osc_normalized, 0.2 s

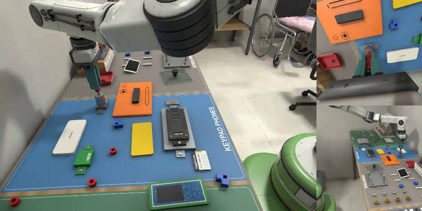R 869 -63 897, 0 0 -100, -1 100 0, 15. Base. Camera 660 476 1208, 1 -79 -61, -100 1 -4

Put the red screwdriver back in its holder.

[0.001, 0.001, -0.004, 0.000, 0.000, 0.000, 0.28, 0.000, 0.000, 0.000]
